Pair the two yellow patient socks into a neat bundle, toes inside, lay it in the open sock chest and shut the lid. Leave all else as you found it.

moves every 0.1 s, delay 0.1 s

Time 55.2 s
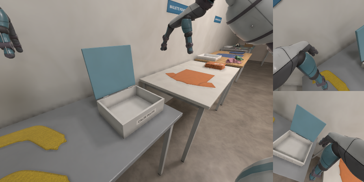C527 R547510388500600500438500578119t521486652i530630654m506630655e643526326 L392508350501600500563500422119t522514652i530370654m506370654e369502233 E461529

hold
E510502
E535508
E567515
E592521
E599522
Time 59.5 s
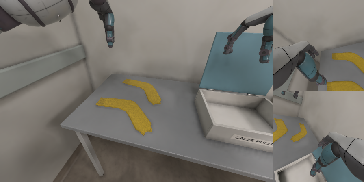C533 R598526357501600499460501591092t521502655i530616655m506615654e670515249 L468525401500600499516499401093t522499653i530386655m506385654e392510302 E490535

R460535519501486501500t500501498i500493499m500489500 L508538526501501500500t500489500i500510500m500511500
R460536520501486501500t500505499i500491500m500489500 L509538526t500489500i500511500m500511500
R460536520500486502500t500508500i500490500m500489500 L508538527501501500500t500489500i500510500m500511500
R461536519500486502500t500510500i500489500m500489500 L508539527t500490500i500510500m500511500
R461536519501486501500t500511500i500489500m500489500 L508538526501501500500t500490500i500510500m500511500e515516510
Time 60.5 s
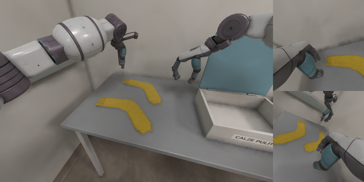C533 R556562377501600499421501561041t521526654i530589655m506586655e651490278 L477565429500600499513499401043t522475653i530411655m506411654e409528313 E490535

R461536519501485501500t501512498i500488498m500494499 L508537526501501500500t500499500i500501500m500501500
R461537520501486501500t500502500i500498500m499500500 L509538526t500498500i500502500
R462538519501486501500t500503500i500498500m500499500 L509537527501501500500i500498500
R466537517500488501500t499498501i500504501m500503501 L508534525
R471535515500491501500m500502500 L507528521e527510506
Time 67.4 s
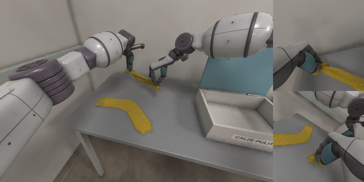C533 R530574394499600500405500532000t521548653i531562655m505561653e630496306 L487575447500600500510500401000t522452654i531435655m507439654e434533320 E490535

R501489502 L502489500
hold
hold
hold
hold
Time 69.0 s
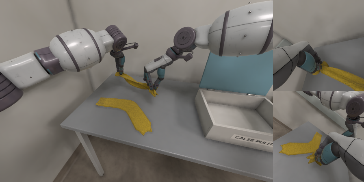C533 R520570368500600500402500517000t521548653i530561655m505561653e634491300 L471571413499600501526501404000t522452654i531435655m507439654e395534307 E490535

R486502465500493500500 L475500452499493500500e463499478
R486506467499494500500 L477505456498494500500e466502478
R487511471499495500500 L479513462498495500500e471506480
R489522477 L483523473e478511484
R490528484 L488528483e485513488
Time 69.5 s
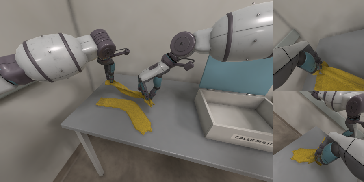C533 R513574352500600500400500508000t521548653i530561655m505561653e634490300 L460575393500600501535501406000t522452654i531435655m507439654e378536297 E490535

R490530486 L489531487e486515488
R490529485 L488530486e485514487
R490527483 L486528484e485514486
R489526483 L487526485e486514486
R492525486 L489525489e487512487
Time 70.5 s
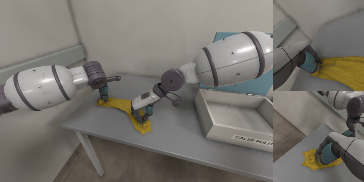C533 R506600340500600500400500508000t520548653i530561655m505561653e626492307 L450601382499600500535500406000t522452654i531435655m507439654e368548286 E490535

R500500499 L500500499
hold
hold
hold
R501500499t505535484i498477488m502492495 L499500501t504463483i498525488m500510495
R501499498t503519492i499494497m501504499 L498499501t502480491i498510495m499497498
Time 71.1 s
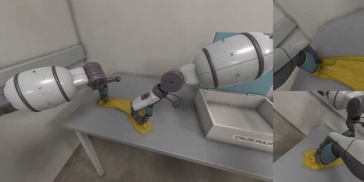C533 R506600340500600500400500508000t520548653i530562655m505561653e626492307 L450601382499600500535500406000t522452654i530435655m507439654e368549286 E490535

R501499497t501490499i500520502m500523501 L497498501t500510499i500484500m499477502
R501498497t501470501i500531500m500536502 L496498500t500531500i500472499m499464501
R502497497t502465502i499530500m500531501 L496497500t501535501i500468499m500469501
R502494497t500477501i500521499 L497494500t500523500
R501485498500502500500t500492500i500509499m500505500 L498484500t500507500i500492500
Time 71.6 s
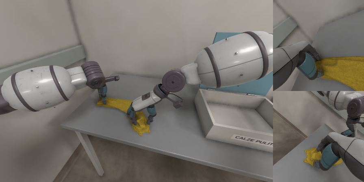C533 R507598339500600500400500508058t522518654i530595655m506598654e627491306 L448599382500600500535500406059t521482653i530403654m506403654e367548285 E490535

R500477500500505500500 L498472500m500499500
R496474507500510500500m500499500 L496460499e498479500
R493479514500514500500t500501500 L494452498e497475499
R490487520500516500500e475467499 L489449498e495474497
R488497524500517500500e471472503 L485451498e493477494
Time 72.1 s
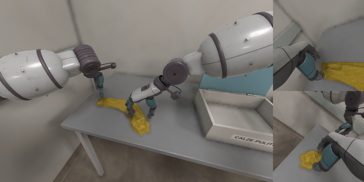C533 R504588344500600500404500527060t522518654i530599655m506598654e622478303 L446579382499600500535500406061t521483654i530402655m506402654e365538285 E490535

R488501526500517500500e469478507 L477455497e489479489
R487502526501517500500e471483508 L470461495e485483483
R487502526501517500500e474489510 L464472494e482489479
R487502526501518500500e480499512 L462482493e482494478
R487502527501518500500e489510514 L468490495
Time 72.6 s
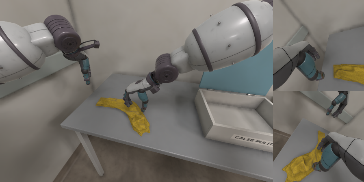C533 R498589357500600500417500555060t522518654i530599655m506598654e609471307 L430561380500600500535500406061t521483654i530402655m506402654e357531276 E490535

R487502527501517500500e496522517 L478494497
R490502523501516501500e503527516 L489497499
R493502518502514501500e505527514
R495503513502510500500e505523511
R496504510501506500500e502519509
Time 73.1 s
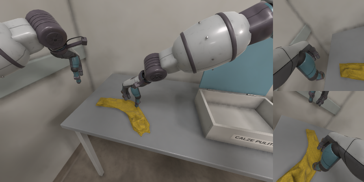C533 R492590368499600501434499575060t522518654i530599655m506598654e608483315 L424559378500600500535500406061t521483654i530402655m506402654e354530272 E490535

R497504505500503500500e501510505
R499502502e501504502
hold
hold
R500501499
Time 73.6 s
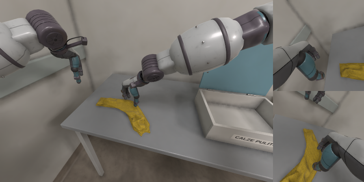C533 R492591369499600501436499577060t522518654i530599655m506598654e608486316 L424559379500600500535500406061t521483654i530402655m506402654e354530272 E490535

R499508499501501500500
R498516500
R498520500500501500500
R498519500500502500500
R498515499
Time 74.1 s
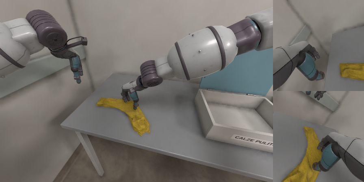C533 R491598369499600501438498578060t522518654i530599655m506598654e607490319 L424560378499600500535500406061t521483654i530402655m506402654e355530272 E490535

R498512499
R499508500
R500506500
hold
Rm500501500
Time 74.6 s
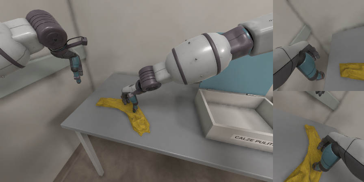C533 R491601369499600502438498578060t521518653i530599654m506598654e606492321 L424559379500600500535500406061t521483654i530402655m506402654e355530272 E490535

Ri500499500
R501504500500500501500
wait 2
R500504500t500502499i500498500m500499500
Rt500505500i500495500m500495500
hold
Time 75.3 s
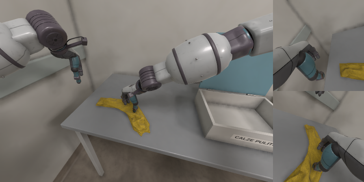C533 R491602369499600501438498578058t521518653i530597655m506597654e606492321 L424559379500600500535500406061t521483654i530402655m506402654e355530272 E490535

R501503500i500495500m500495500
Rt500505500i500495500m500495500
Ri500495500
R500503500t500505500i500495500m500496500
Rt500505500i500495500m500496500
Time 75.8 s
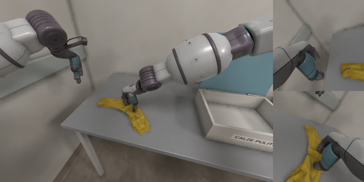C533 R491601369499600501438498578046t521522653i530589655m506589654e606492321 L424559379500600500535500406061t521483654i530402655m506402654e354530272 E490535

Rt501505500i500495500m500496500
Rt501505500i500495500m500496500
Rt501505500i500495500m500496501
Rt500506500i500495500m500496501
R500504500t500506500i500495500m500495500
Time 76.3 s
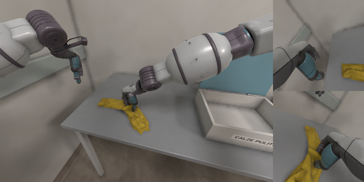C533 R491601369499600502438498578034t521528654i530582655m506583655e606492321 L424559379500600500535500406061t521483654i530402655m506402654e354530272 E490535

Rt500506500i500494500m500494500
Rt500506500i500494500m500494500
R501503500t501506500i500494500m500495500
Rt501506500i500494500m500494500
Rt500507500i500494500m500495500
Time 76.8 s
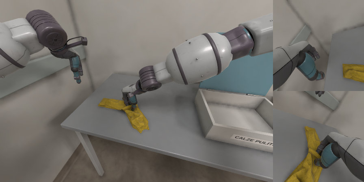C533 R491601369499600502438498578019t521535654i530574655m506574655e606492320 L424559379500600500535500406061t521483654i530402655m506402654e355530272 E490535

R500504500t500507500i500493500m500495500
Rt500507500i500493500m500495500
Rt500507499i500492499m500495500
R501503501t501508499i500492499m500495500
Rt501506500m500494500
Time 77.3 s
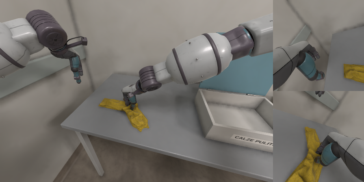C533 R491601369499600502438498578004t521541654i530566656m506567655e606492321 L424559379500600500535500406061t521483654i530402655m506402654e355530272 E490535

R501504500t501503499i500496499m500494499
Rt501510497i499493497m500497498
R501504500t503525492i499483494m501492496
R501503500t505537485i498476489m501489494
Rt505541482i498473487m501487493
hold
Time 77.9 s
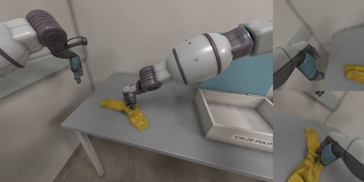C533 R491601369499600502438498578000t521543654i531563655m505564655e606493320 L424559379500600500535500406061t521483654i530402655m506402654e354530272 E490535

hold
R499489502501500498500e503502499
R498474504503500495500e506506499
R497460506504501493500e508507499
R496453507504500492500e501496498
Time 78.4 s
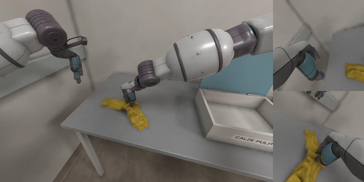C533 R490592370504600505438499579000t521543654i530564655m505563654e609494320 L424559378500600500535500406061t521483654i530402655m506402654e355530272 E490535

R495450508505500491500e495491499
R494450509507499491500e491487499
R493451511508499490500e486482499
R492452513508498490500e484487502
R492456516506495492500e488492502
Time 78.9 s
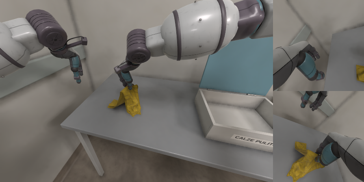C533 R488566376520596517437500578000t521543654i530564655m505563654e604488320 L424559378500600500535500406061t521483654i530402655m506402654e355530272 E490535

R492461519503493496500i498473487e493491499
R494470518501493499500e496492498
R496479514501494500500e498496499
R498489508
hold
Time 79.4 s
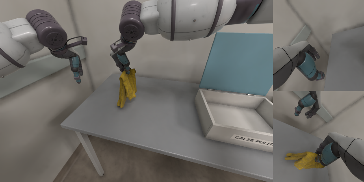C533 R485552384522595522429500571000t521543654i530564655m505563654e602485319 L424559378499600500535500406061t521483654i530402655m506402654e354530272 E490535

hold
hold
hold
hold
hold
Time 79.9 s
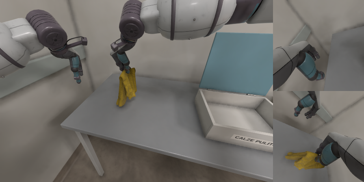C533 R485552384522595522429500571000t521543654i530564655m505563654e602485319 L424559378500600500535500406061t521483654i530402655m506402654e355530272 E490535

hold
hold
hold
hold
hold
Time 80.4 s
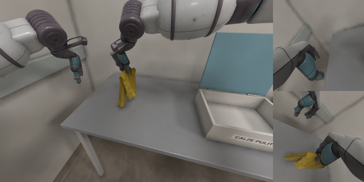C533 R485552384522595522429500571000t521543654i530564655m505563654e602485319 L424559378500600500535500406061t521483654i530402655m506402654e355530272 E490535

hold
hold
R508509494500497500500
R517517488501495501500
R524523483502496502500
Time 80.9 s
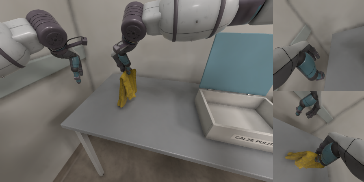C533 R488555382521595524427499568000t521543654i530564655m505563654e607487318 L424560378500600500535500406061t521483654i530402655m506402654e355530272 E490535

R527523482502497503500
R527525481502498503500e535521488
R526525482502499503500e535522487
R526525482502500503500e532521486
R526525483502500503500e531522485
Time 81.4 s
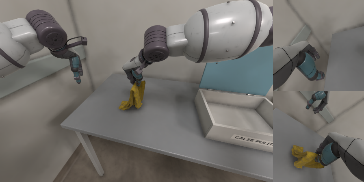C533 R502568372515595529425492566000t521544654i530564655m505563654e624497311 L424559378500600500535500406061t521483654i530402655m506402654e355530272 E490535

R526525483501501505500
R526526483501502506500
R526527483501502507500
R525526483501502508500
R526526483501503508500
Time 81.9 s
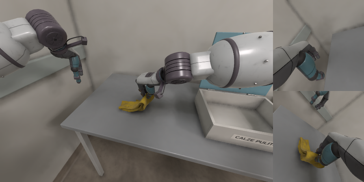C533 R515581363505595531428482567000t521544654i530564655m505563654e641511300 L424559378500600500535500406061t521483654i530402655m506402654e355530272 E490535

R525525483501503508500
R524523485500504508500
R522521486499504509500
R522519487498504509500
R521517487498504509500
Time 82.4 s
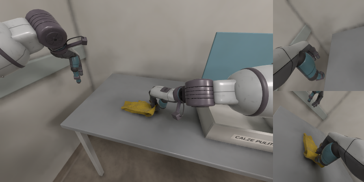C533 R527593356492595531437471572000t521544654i530564655m505563654e656525285 L424559378500600500535500406061t521483654i530402655m506402654e355530272 E490535

R519515488499504509500
R516512490499503507500
R509507495499502504500
R502503498
hold
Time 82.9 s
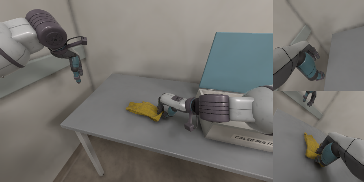C533 R533598351484594530444466575000t521544654i530564655m505563654e662531275 L424559378500600500535500406061t521483654i530402655m506402654e354530272 E490535

hold
hold
Rt504535486i498477490m502493496
Rt502509496i500503499m501513501
R500499501t500476501i500535503m501531502
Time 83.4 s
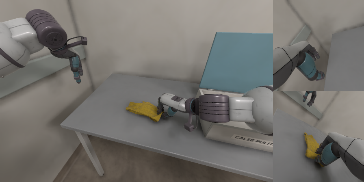C533 R533598351484594530443467575000t521544653i531565656m506566654e662531275 L424559378500600500535500406061t521483654i530402655m506402654e354530272 E490535

Rt500460500i499541500m500543501
Rt500458500i499539498m500534500
Rt500478498i499519496m500519498
Rt500494499i500508498m500507499
Rt500498500
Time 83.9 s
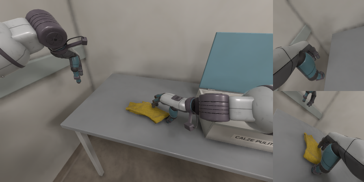C533 R533598352484594530443467575084t521506653i530611654m506611654e662530275 L424559378500600500535500406061t521483654i530402655m506402654e355530272 E490535

hold
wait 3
R502496499t501498499
R505486496
R504478497499498499500t500499500
R499478502496494496500t500501500e499491501
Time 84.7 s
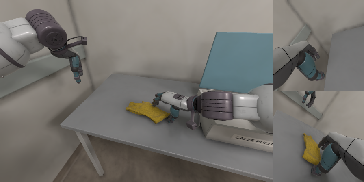C533 R534593350484594529443467575087t522504653i530611654m506611654e664529272 L424559378500600500535500406061t521483654i530402655m506402654e354530272 E490535

R491482508492491494500
R485486512490489493500t500501500
R479488517490488493500
R471493521491488493500
R466498524491489493500
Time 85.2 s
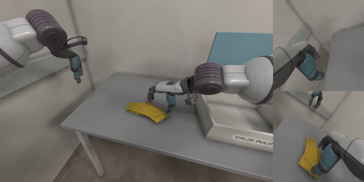C533 R526586357492599512426486566086t522505653i530611654m506611654e653517287 L424559378499600500535500406061t521483654i530402655m506402654e354530272 E490535

R465501524492491494500e458478547
R470503521494493495500e465486537
R478503515496495496500e473493527
R487501509497497498500e483496516
R494500504e492498507
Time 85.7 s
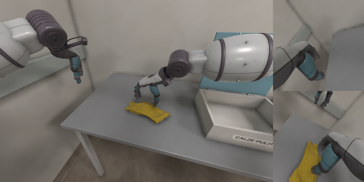C533 R512587366500600500418500557085t522505653i530611654m506611654e637509305 L424559378499600500535500406061t521483654i530402655m506402654e355530272 E490535

R499500501
hold
hold
R497501501500504500500t500505500i500496500m500497500
R493502502500508500500t500508500i500492500m500493500
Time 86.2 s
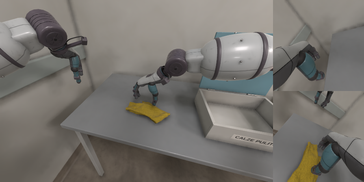C533 R511587366500600500419500559084t522506653i530610654m506610654e636509306 L424559378499600500535500406061t521483654i530402655m506402654e354530272 E490535

R488503502500512500500t500511500i500489500m500490500
R486503502500515500500t499511500i500489500m500489500
R485503502500517500500t499511500i500489500m500489500
R485503502501517500500t500510500i500489500m500489500
R485503503501517500500t500508500i500495500m500495500
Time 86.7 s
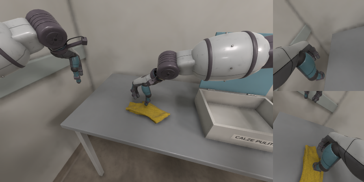C533 R505589367500600500437500578051t521522653i530593654m506594655e628506311 L424559378499600500535500406061t521483654i530402655m506402654e355530272 E490535

R485503503501517500500t500502500i500496500m500495500e480499515
R484504503500517500500t500502500e478500516
R485504502500517500500i500498500m500498500e475498516
R486503502500515499500t501510499i500493499m500496499e476498515
R488502502501513499500t500501500i500501500m500501500
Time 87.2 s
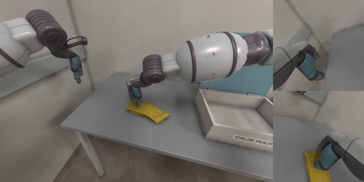C533 R497590369500600500463500593039t522528653i530587654m506589654e617505319 L424559378499600500535500406061t521483654i530402655m506402654e355530272 E490535

R491503501500510500500i500502500m500501500
R493501501500508500500
hold
hold
hold
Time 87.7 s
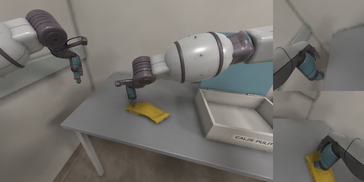C533 R494591369500600500475500597041t521527653i530589654m506589654e611504322 L424559378500600500535500406061t521483654i530402655m506402654e355530272 E490535

R500502500
R500509501
R500517501
R500521500
R500520500
R500516500
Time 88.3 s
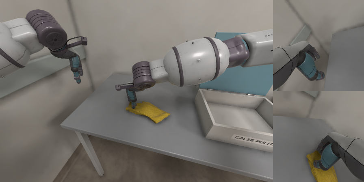C533 R494598369500600500474500597041t521527653i530589654m506589654e610508324 L424559378500600500535500406061t521483654i530402655m506402654e355530272 E490535

R500512500501501500500
R500509500
R500506500500500500500
hold
hold
